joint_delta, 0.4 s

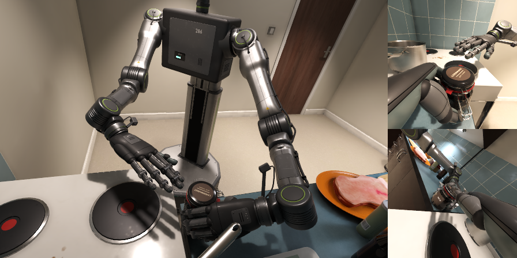R joints 65 -15 39 55 -61 -76, 753 270 966, 22 41 -88, -4 91 41, 34, tips 66 123 88, 31 167 120, 5 183 121, -21 169 121, -47 144 105. L joints 40 43 49 94 -86 -33, 716 432 934, -21 -61 -76, -86 48 -15, 81, tips 18 -8 149, 25 -108 149, 5 -106 149, -15 -103 145, -32 -101 131. Torso joints 753. Camera 1036 530 1431, -74 -36 -56, -51 85 12

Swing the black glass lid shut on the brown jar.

R482512529507461504501t500500500i500503495m500500500r500503495l499502497 L393523693480662691485t502484499i500512500m500503500r500500500l499496499
